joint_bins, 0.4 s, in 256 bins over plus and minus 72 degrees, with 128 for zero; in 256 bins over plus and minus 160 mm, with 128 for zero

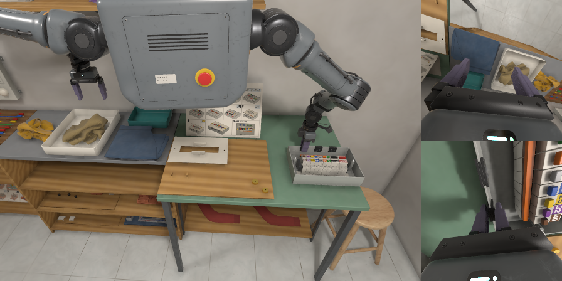R joints -4 55 -22 70 -53 -24 -16, 293 -536 53, 0 0 -100, -99 11 0, 19. L joints -12 102 -5 128 -69 -1 129, 310 436 378, 0 0 -100, 0 100 0, 94. Torso joints 741. Base. Camera -668 -65 926, 77 0 -64, -2 -100 -3

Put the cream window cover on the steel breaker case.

117 132 143 153 115 119 163 159 128 128 128 128 128 128 128 255 129 128 128 128
